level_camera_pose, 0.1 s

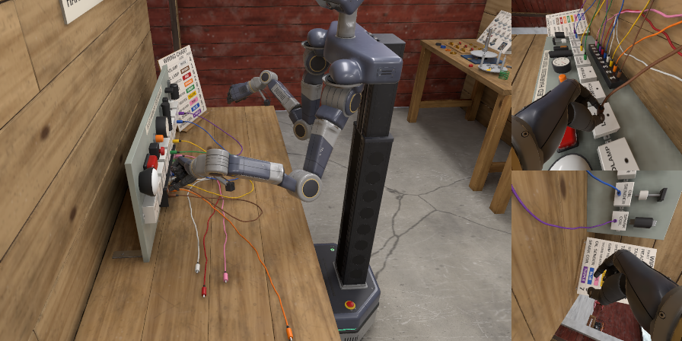R -111 762 1899, -36 64 67, -88 0 -48, 13, tips 15 27 125, 15 66 125, 6 44 74, -10 41 66, -21 40 59. L -268 732 1106, -76 64 -6, 8 0 -100, 2, tips 15 -35 124, 16 -59 126, 7 -45 63, -10 -42 57, -22 -42 52. Base. Camera 1733, 0 52 85, 100 0 0
R472690725464564567412500452013t500500500i500500500m500500500r500500500l500500500 L433683526424564494508500400002t500500500i500500500m500500500r500500500l500500500 B500500500

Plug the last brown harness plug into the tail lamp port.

R472690725464564567412500452012t500500499i500499500l500500499 L433684526424565494507500400000t501492498i501508498
